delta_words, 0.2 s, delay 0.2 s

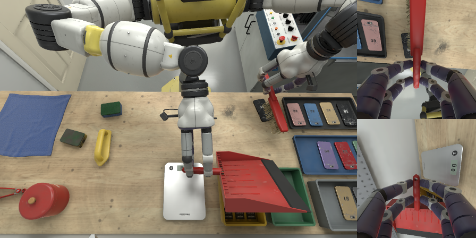R 73 588 86, 8 57 -82, 13 81 58, 15, tips 29 -20 234, 29 21 234, -29 21 234, -29 -20 234. L 412 628 452, -11 98 15, -99 -9 -12, 16, tips 29 20 233, 29 -21 234, -29 -20 234, -29 21 233. Camera 784, 1 91 41, 100 -1 0

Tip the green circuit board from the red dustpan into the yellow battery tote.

R right 29 up 21 near 51 tipnear 14 cw 2 tipleft 6 close 15t500524489i500462481m500461481r500534484 L up 1 tipnear 1 close 15t500478491i500538481m500539480r500466485
